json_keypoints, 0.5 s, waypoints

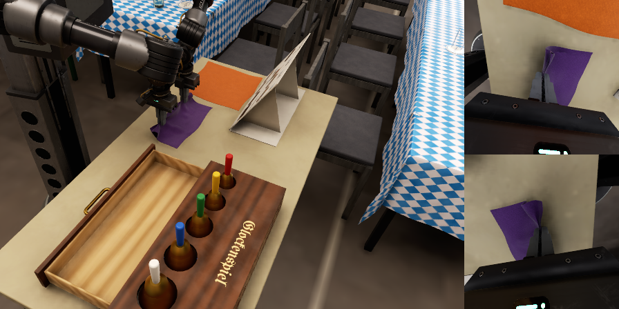R 356 -24 48, -1 0 -100, -97 26 1, 3. L 398 133 47, 0 0 -100, 97 -26 0, 3. Base. Camera 729 -1029 922, -7 72 -69, 98 18 8
{"right": {"points": [357.1, -23.8, 168.0, 367.4, -26.5, 47.9, 345.5, -20.6, 48.0]}, "left": {"points": [397.7, 132.6, 167.5, 408.6, 129.7, 47.5, 386.7, 135.7, 47.5]}, "base": [0.0, 0.0, 0.000]}

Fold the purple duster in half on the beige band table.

{"right": {"points": [331.0, -16.8, 168.5, 356.8, -23.7, 48.4, 303.9, -9.4, 48.7]}, "left": {"points": [370.2, 139.1, 168.0, 396.8, 132.1, 48.1, 344.0, 146.2, 48.0]}}
